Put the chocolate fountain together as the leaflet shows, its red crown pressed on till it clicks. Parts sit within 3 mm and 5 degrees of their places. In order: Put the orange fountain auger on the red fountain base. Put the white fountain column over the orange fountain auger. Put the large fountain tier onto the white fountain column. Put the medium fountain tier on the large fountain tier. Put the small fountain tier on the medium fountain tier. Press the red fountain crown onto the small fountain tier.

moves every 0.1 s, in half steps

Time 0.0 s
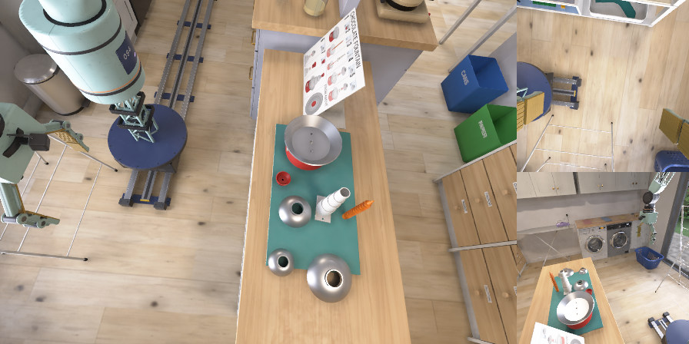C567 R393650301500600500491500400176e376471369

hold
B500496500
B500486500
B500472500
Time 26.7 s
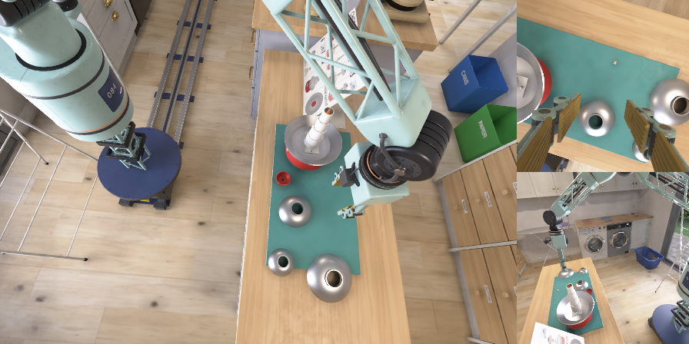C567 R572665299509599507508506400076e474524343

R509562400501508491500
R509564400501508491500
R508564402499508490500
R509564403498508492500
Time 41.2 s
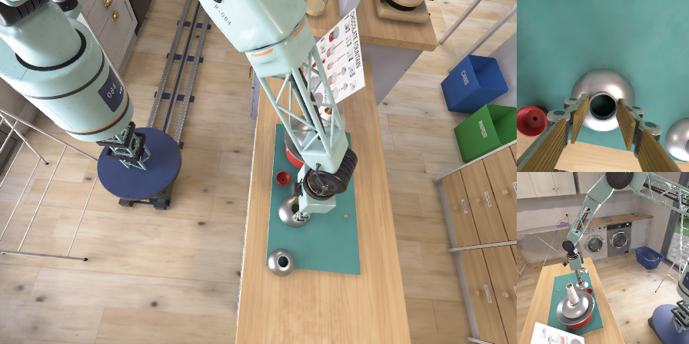C567 R550707304500600500498500400048e480536342

R500500500500500500490
R500500500500500500490
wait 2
R500498500
R500490500
R501474503
R502444511
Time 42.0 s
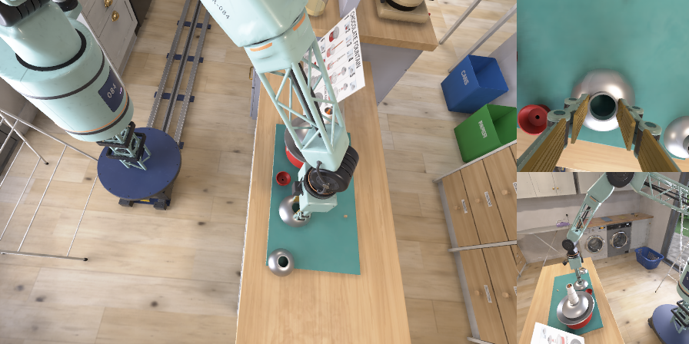C567 R550704304500600500498500400048e479534343

R506416521
R508398532
R511394538
R512396544
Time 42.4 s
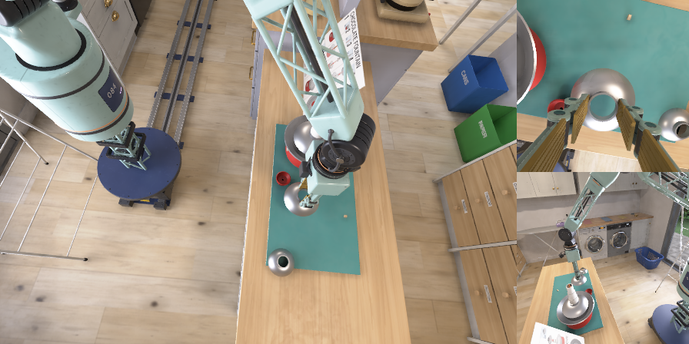C567 R552683311501600499497499400048e474520349

R512394547
R512396551
R514398555
R516402559
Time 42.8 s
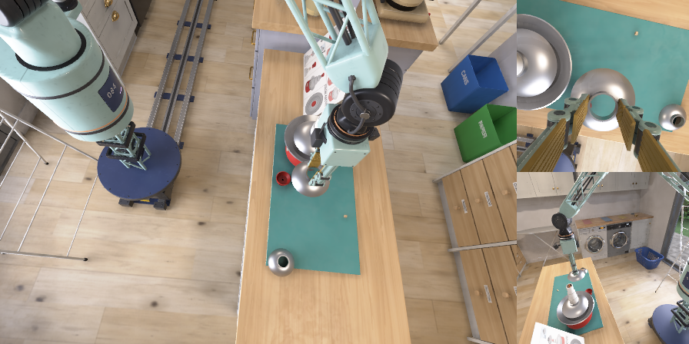C567 R555662322501600499498499400048e469507359

R517404562
R516408566
R517412572
R523418578
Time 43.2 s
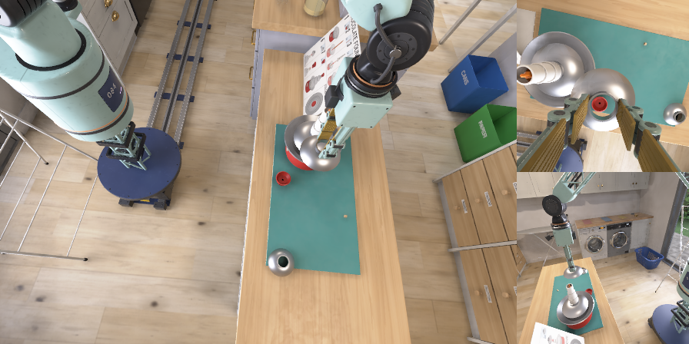C567 R558643336501600499498499400048e464497369

R524426586
R525440596
R524458600
R525482599
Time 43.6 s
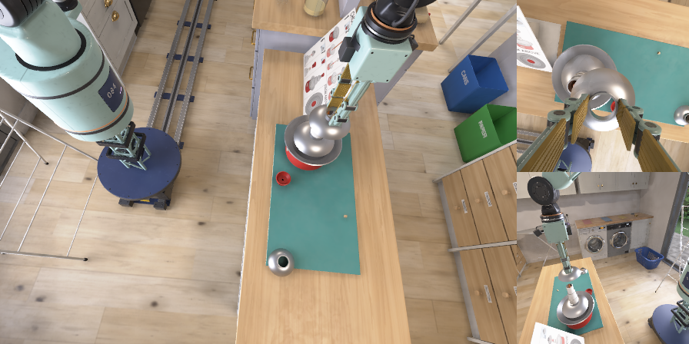C567 R563632356500600499497499400048e463491381

R525504592502500501500
R519514568
R510514543
R503508517
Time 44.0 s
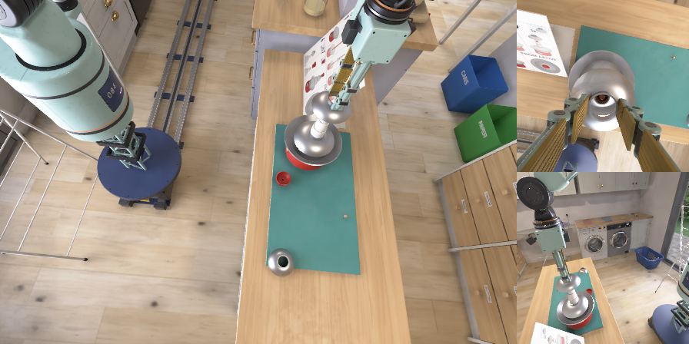C567 R566634368499600499497499400048e466492389

hold
hold
R500498500
R500502500
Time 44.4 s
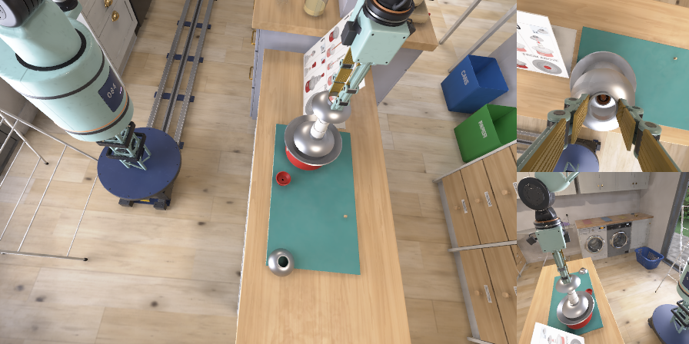C567 R566635368500600500497500400048e466492389

R500518500
R500540500
R500572500
R500592500
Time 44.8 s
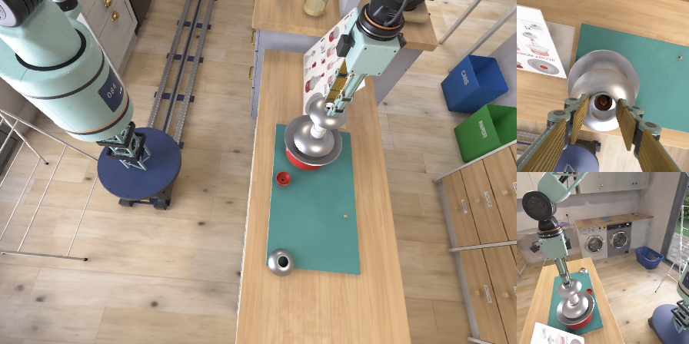C567 R566645368499600500497500400048e469496388

R500588500
R500566500
R498546499499500497500
R500542500
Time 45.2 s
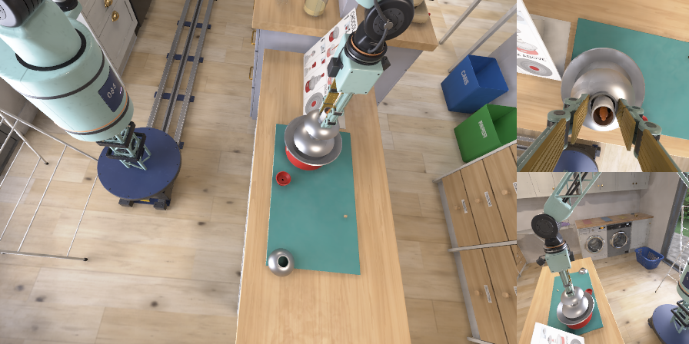C567 R566659368500600500497500400048e474503387

R498540499
R500538500
R500534500
R500528500
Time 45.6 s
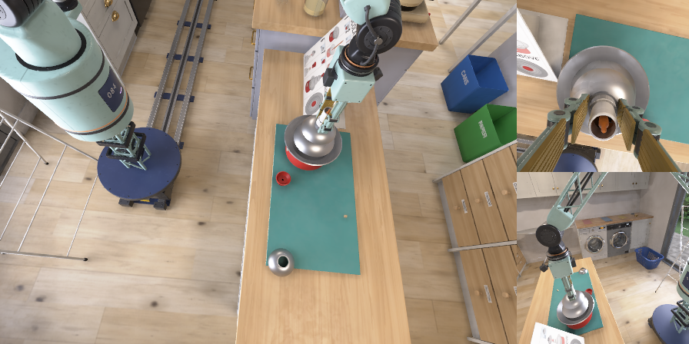C567 R566667368500600500497500400048e477507386

R500516500
R500506500
hold
hold
R500500500
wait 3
R500500500500500500514
hold
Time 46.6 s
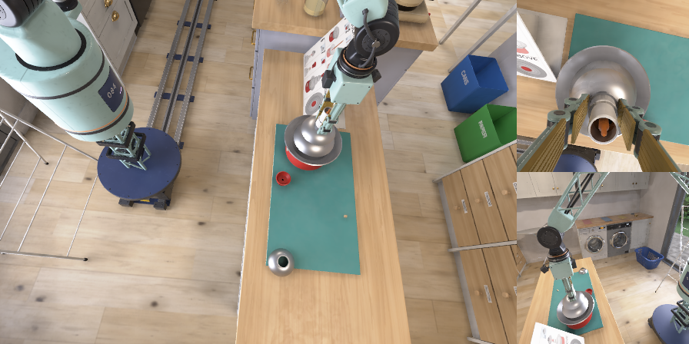C567 R566668368500600500497500400048e478507386

hold
hold
hold
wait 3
R500498500
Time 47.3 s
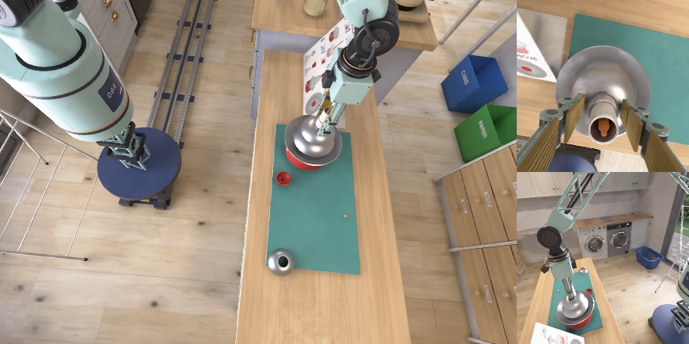C567 R566668368500600500497500400062e478507386

R500490500
R500474500
R500444500
R500416500
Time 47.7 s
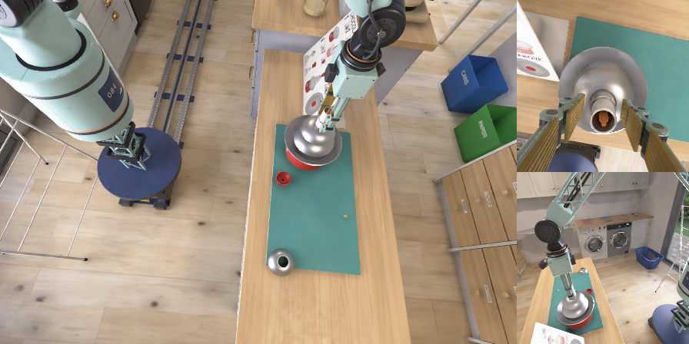C567 R567660368501600500497500400062e476504387

R498394499
R497396493
R493412481
R491438463
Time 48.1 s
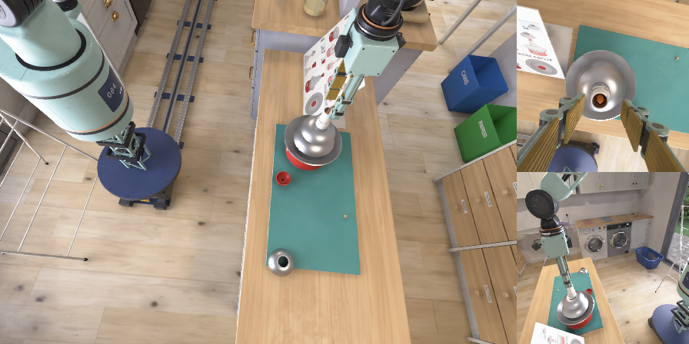C567 R565640366501600499497499400062e467494388

R484474441
R479506423
R475534411
R476550407
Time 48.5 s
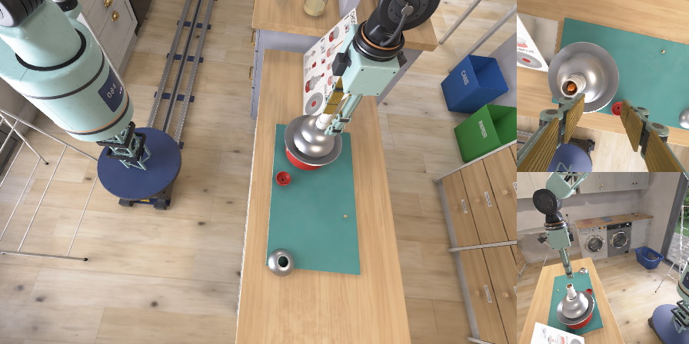C567 R561642350500600500497500400062e465494380

R476560407
R473564410
R475564411
R475564411
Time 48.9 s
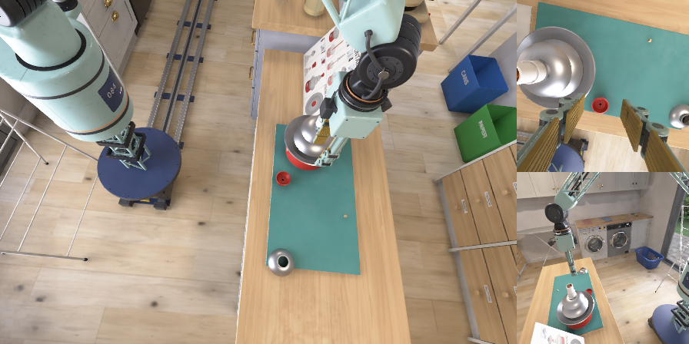C567 R556655331500600501498501400062e467501367

R473566410
R474566413
R474566413
R476566410
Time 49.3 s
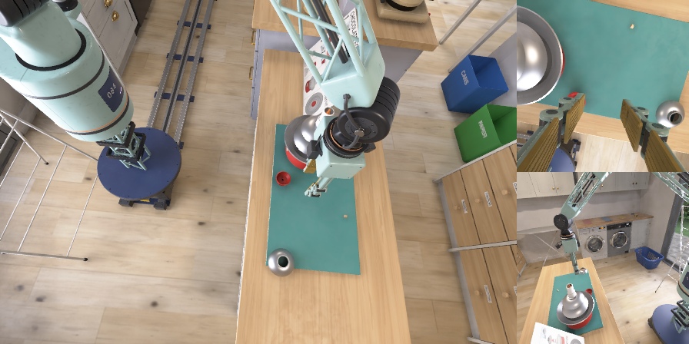C567 R551669313500600501497501400062e469509354

R475566411
R475564411
R473562410
R475562408
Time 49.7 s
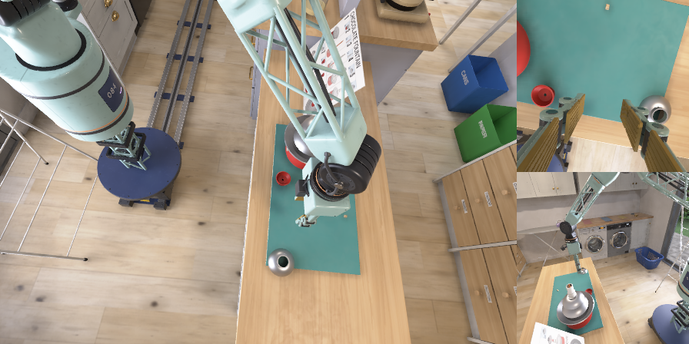C567 R545682294500600501497501400062e469520341

R475560408
R473558407
R473556407
R474554406
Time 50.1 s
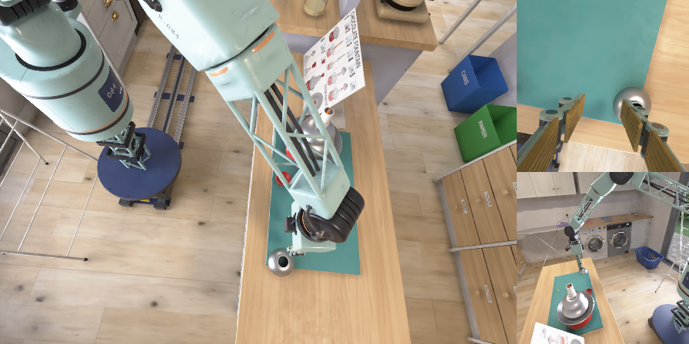C567 R540694275500600501498501400062e468531328

R475550411
R479542423
R486526445
R492516468
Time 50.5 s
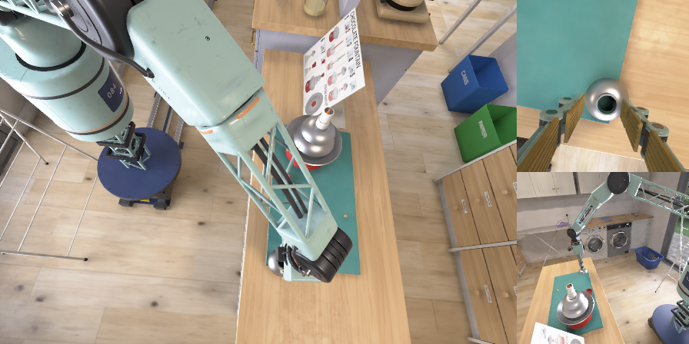C567 R536702260500600501497501400062e466541317

R496504488
hold
hold
hold
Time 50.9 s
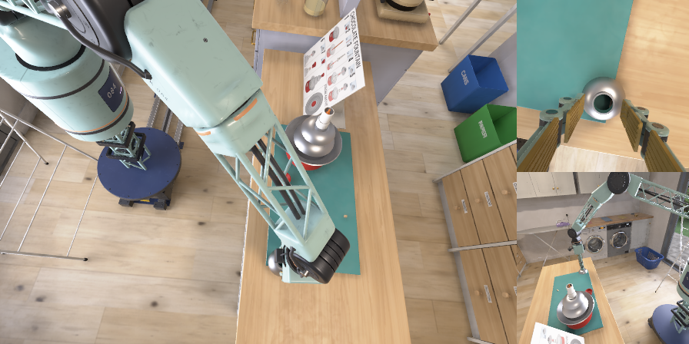C567 R536702260500600500497500400062e466542317

R500514500
R498526499
R498532499
R498526499
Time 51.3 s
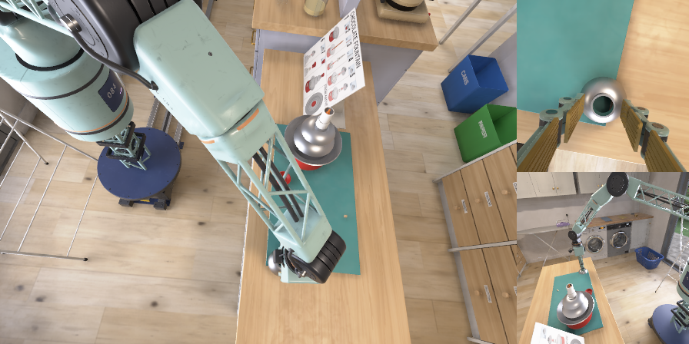C567 R535707259500600500497500400062e467544316

R500514500
hold
hold
hold
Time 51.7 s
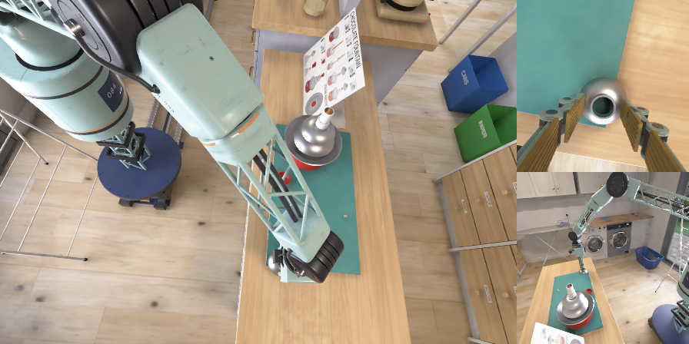C567 R535708259500600500497500400062e467545316

hold
R500500500500500500460
R500500500500500500460
R500500500500500500460
R500500500500500500460
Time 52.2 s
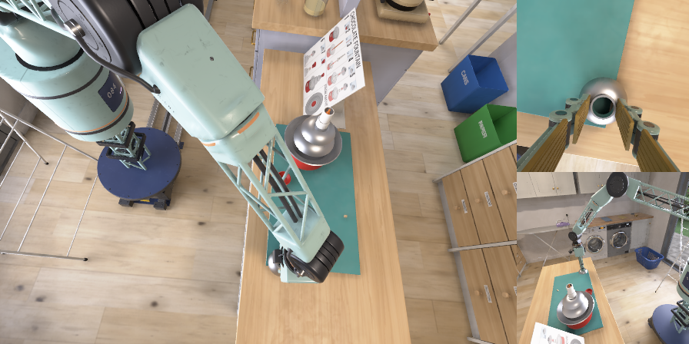C567 R535708259500600500497500400041e467545316

R500500500500500500460
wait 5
R500494500
R500484500
R502464508
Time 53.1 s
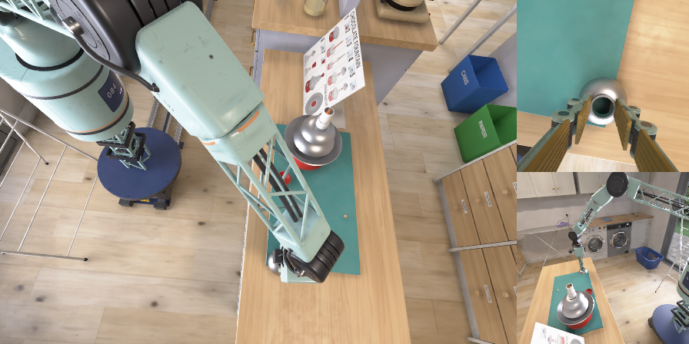C567 R535707259500600499497499400040e467545316

R506438521
R511418541
R517412557
R519418568
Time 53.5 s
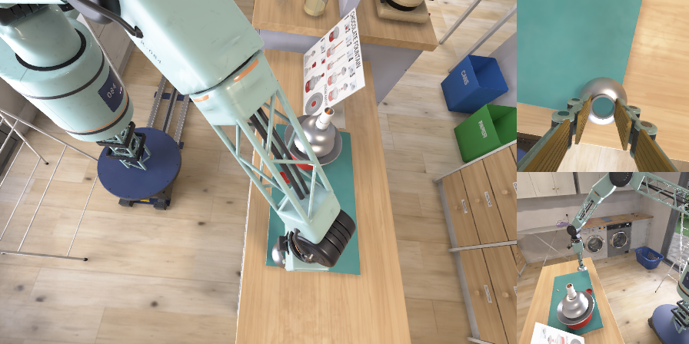C567 R538692267502600499497499400040e465532323

R521420577
R523420580
R525424582
R525428582
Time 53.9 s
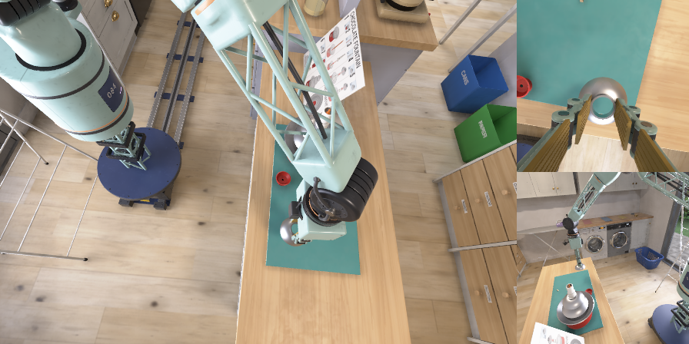C567 R542676283501600498497498400040e464518336

R524430583
R524430586
R526432587
R525434589
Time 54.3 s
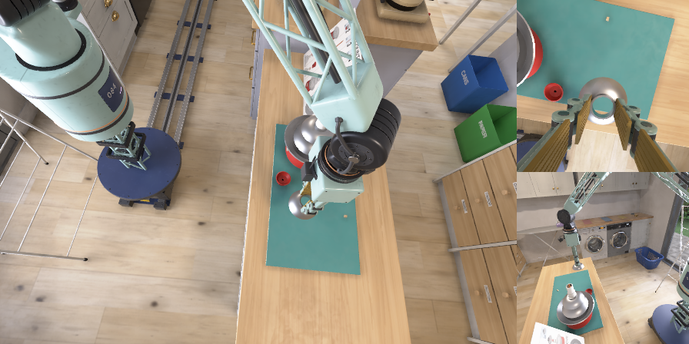C567 R547662301501600498497498400040e464507348

R525436589
R528440591
R527444593
R529444594
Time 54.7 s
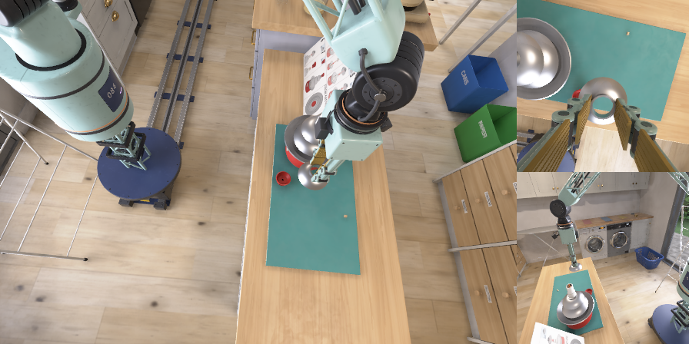C567 R552649319501600498497498400040e463499361

R528448595
R529452597
R530456599
R530462602
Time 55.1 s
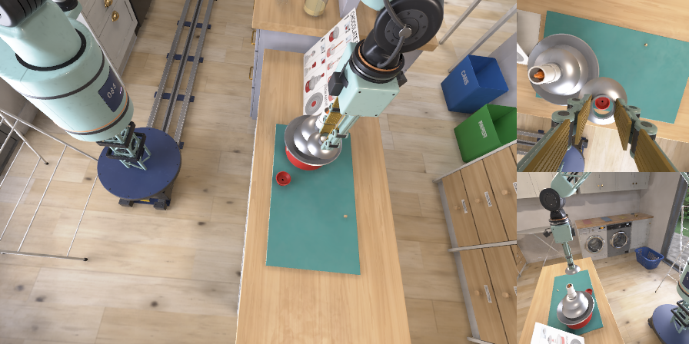C567 R558639339500600499497499400040e462493374

R529470604
R529482601
R528494598
R524502579
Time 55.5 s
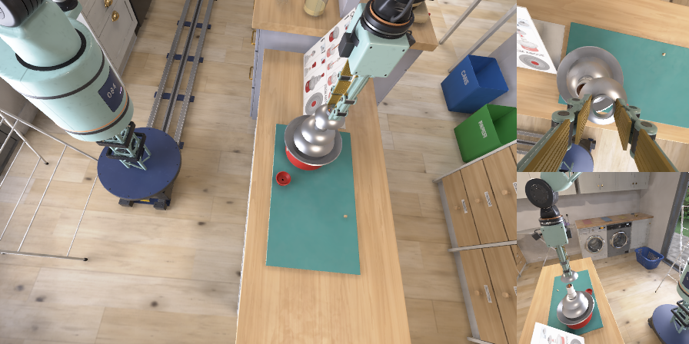C567 R564634360500600499497499400040e464492385

R517506554
R507506529
hold
R500500500
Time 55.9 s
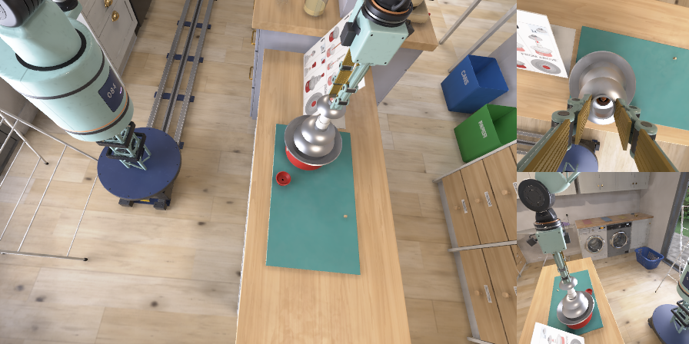C567 R566636368500600499497499400040e466493389

hold
hold
R500518500
R500536500
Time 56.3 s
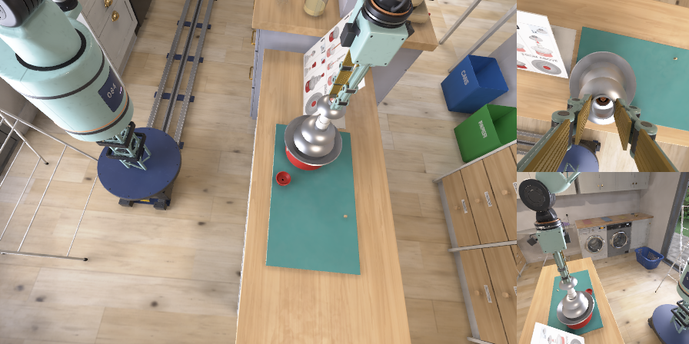C567 R566636368500600500497500400040e466493389

R502550501
R500550500
R500546500
R500544500
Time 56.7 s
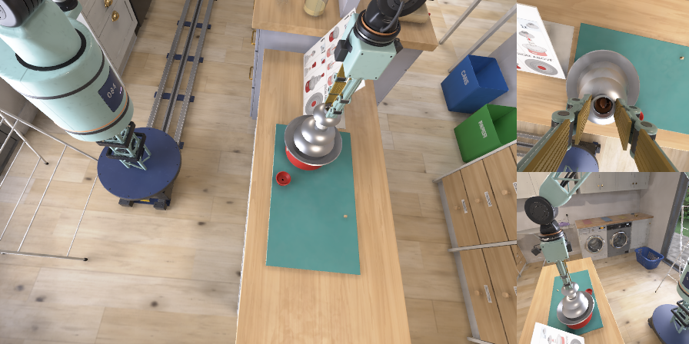C567 R567647368500600500497500400040e470498388

R500538500
R500538500
R500536500
R500530500
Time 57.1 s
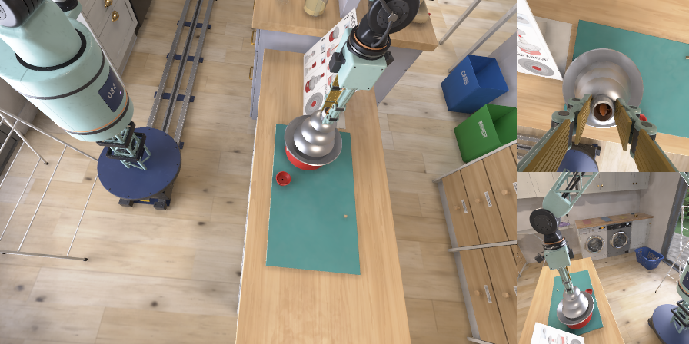C567 R567655368500600500497500400040e473501387

R500516500
hold
hold
R500500500
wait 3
R500500500500500500538
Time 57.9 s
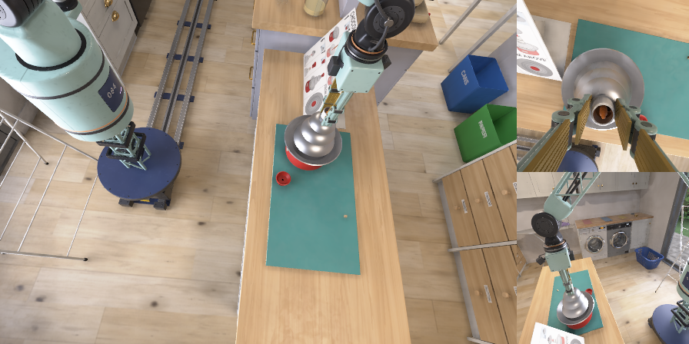C567 R567657368500600500497500400040e474502387

hold
hold
hold
hold
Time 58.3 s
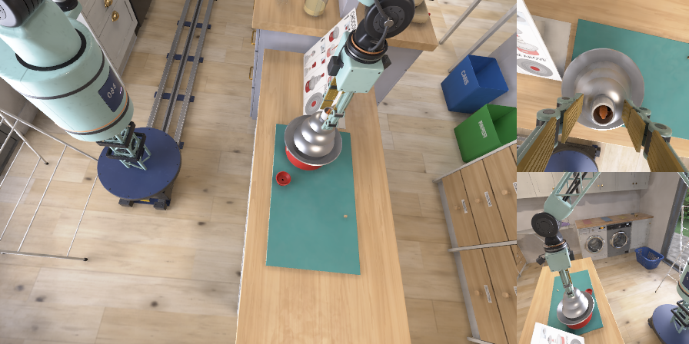C567 R567657368500600500497500400075e474502387

hold
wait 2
R500496500
R500486500
R493478500
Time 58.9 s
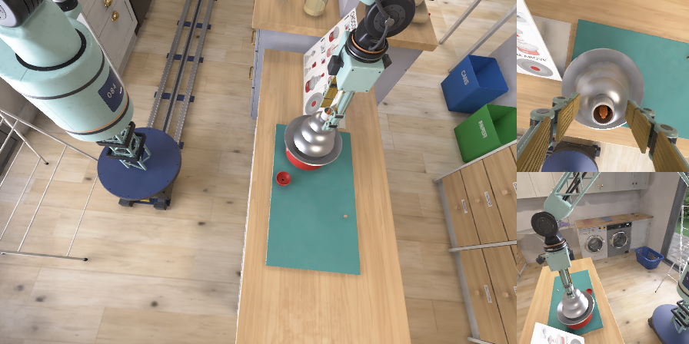C567 R567656368500600500497500400078e473501387

R478472497
R452480492502496501500
R423498482502490501500
R405524473502486501500
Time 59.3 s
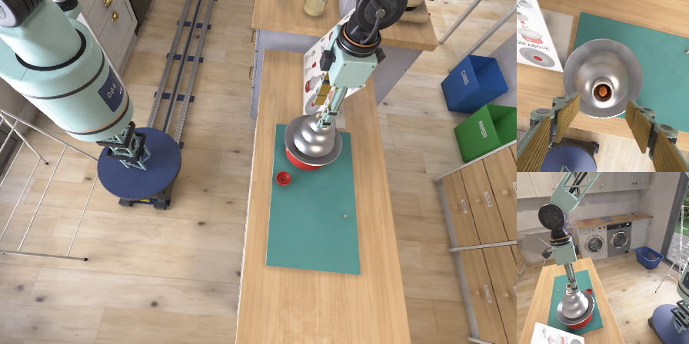C567 R557652366500600500501500400078e467494386

R404548464500484500500
R416566456499482502500
R432582450499482504500
R450590445499482504500
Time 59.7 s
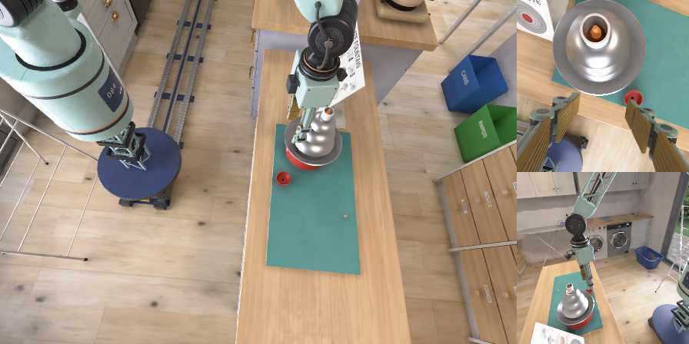C567 R540665358501600500513500401078e463493379

R468596440501484503500
R483598438499484502500
R498600438499482502500
R507600440498484499500
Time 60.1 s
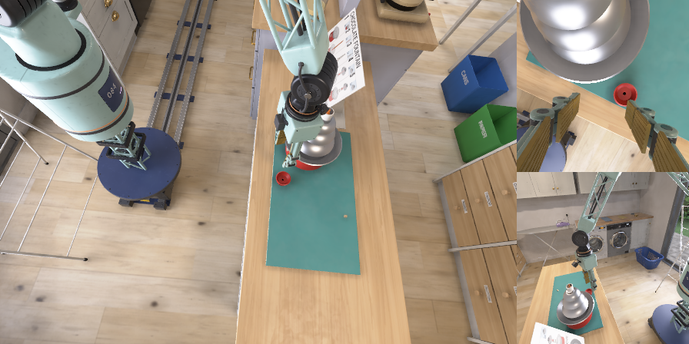C567 R536685345499600501526501403078e471505368

R514594442498488499500
R516580451497492498500
R515556467
R511530481
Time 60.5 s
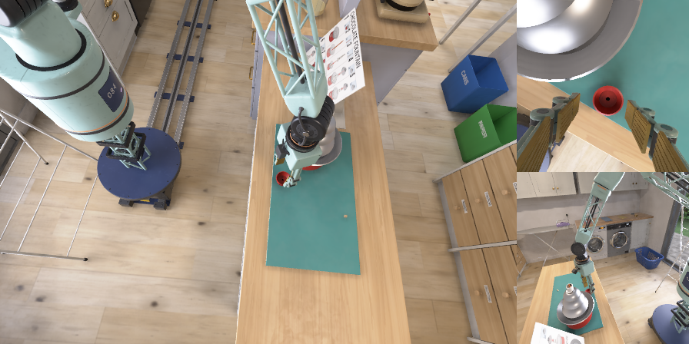C567 R538702335499600501532502405078e478520359

R507512490
hold
hold
hold
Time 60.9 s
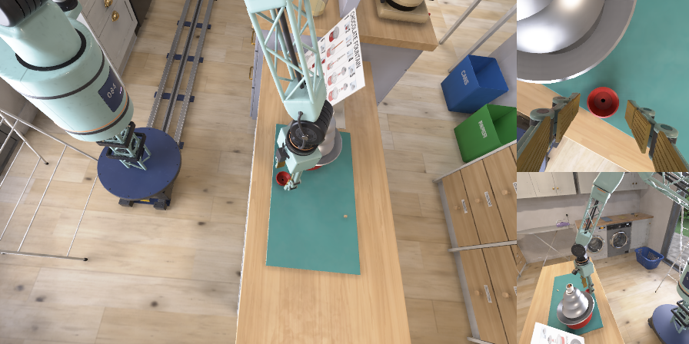C567 R539704334500600500532500405078e479521359

hold
R500516500
R500530500
R502538501
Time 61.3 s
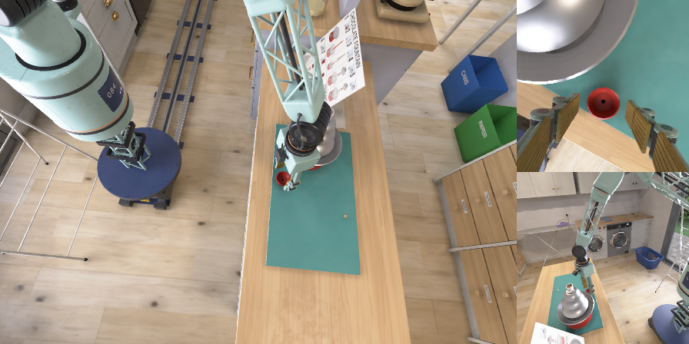C567 R539707334500600500532500405078e480523358

R502528501
R500518500
hold
hold
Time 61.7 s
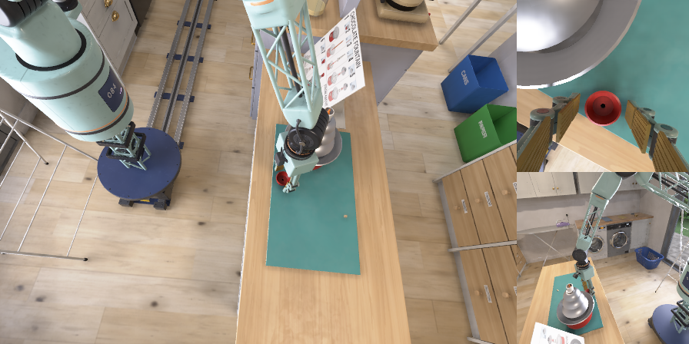C567 R539711334500600500532500405078e482526358

hold
R500500500500500500460
R500500500500500500460
R500500500500500500460
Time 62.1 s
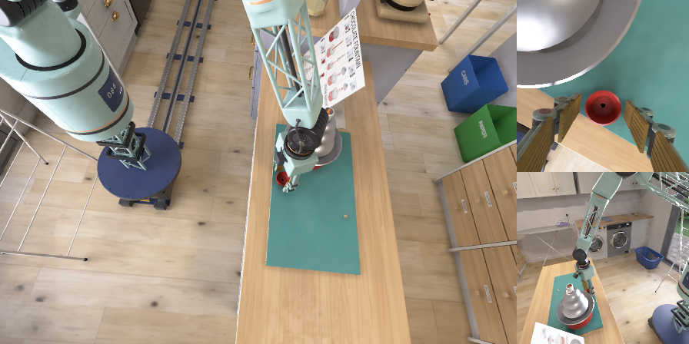C567 R539711334500600500532500405068e482526358

R500500500500500500460
R500498500500500500460
R500500500500500500490
R500500500500500500490
R500500500500500500490
hold
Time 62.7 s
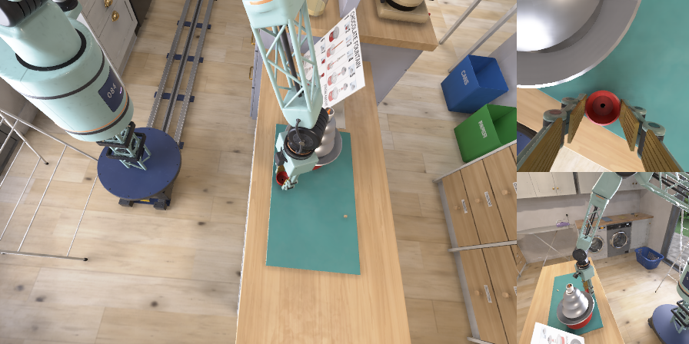C567 R539711334500600500532500405055e482526358

hold
R500498500
R500490500
R500474500
R500446500
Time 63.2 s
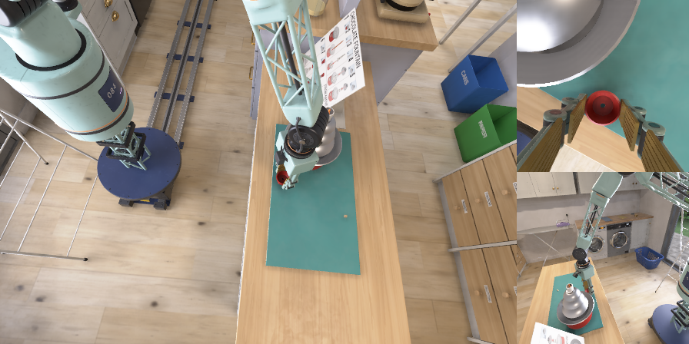C567 R539709334500600500532500405055e481524358

R501420503
R504398505
R506390509
R510390514
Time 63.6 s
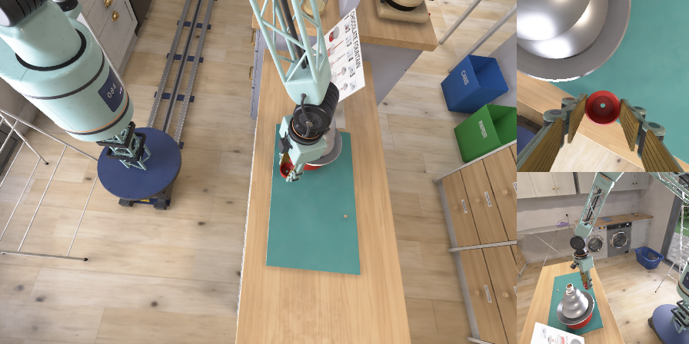C567 R540689335501600499532499405055e473510362

R516392520
R521394526
R525394531
R530396537
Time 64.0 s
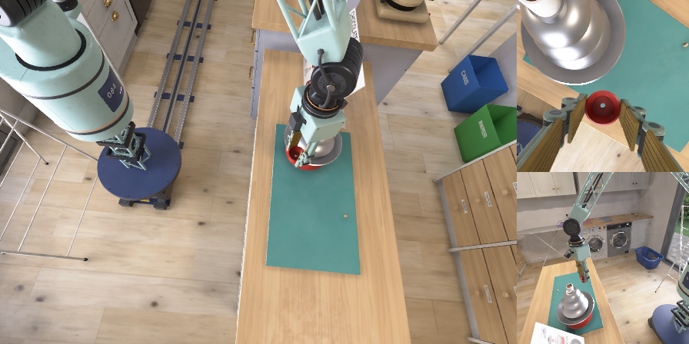C567 R544667340501600499532499405055e465498369

R534400542
R540406548
R544412553
R551420560
